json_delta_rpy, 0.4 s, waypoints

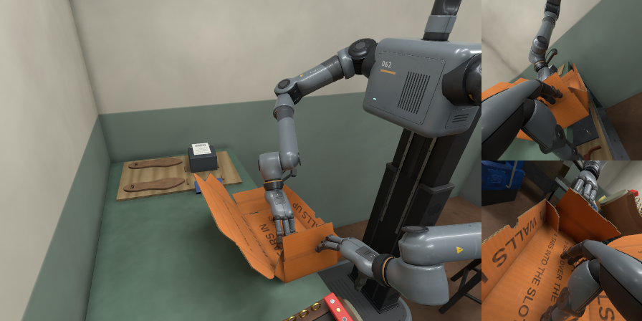R 491 26 876, 2 3 -100, 9 100 3, 96, tips 17 -11 121, 29 107 123, 6 107 125, -18 107 121. L 425 235 922, 7 -35 -93, -17 92 -36, 96, tips 17 13 122, 29 -108 123, 6 -107 124, -18 -107 122. Base. Camera 847 588 1495, -30 -82 -48, -94 34 2

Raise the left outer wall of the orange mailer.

{"right": {"position": {"x": -4.6, "y": -4.9, "z": -15.2}, "rotation": {"roll": -1.8, "pitch": 1.2, "yaw": 0.4}, "grip": 0.90, "thumb": {"thumb_x": 1.0, "thumb_y": 4.6, "thumb_z": 0.9}, "index": {"index_x": 0.1, "index_y": 0.2, "index_z": -0.5}, "middle": {"middle_x": 0.0, "middle_y": -10.2, "middle_z": 2.7}, "ring": {"ring_x": -0.5, "ring_y": 0.6, "ring_z": 0.1}}, "left": {"position": {"x": -1.1, "y": 62.8, "z": 11.1}, "rotation": {"roll": 6.6, "pitch": 1.5, "yaw": 0.1}, "thumb": {"thumb_x": 0.1, "thumb_y": 0.0, "thumb_z": 0.4}, "index": {"index_x": -0.8, "index_y": 3.6, "index_z": 1.3}, "middle": {"middle_x": 0.0, "middle_y": -0.1, "middle_z": 0.7}, "ring": {"ring_x": -0.3, "ring_y": 0.6, "ring_z": -0.3}}}
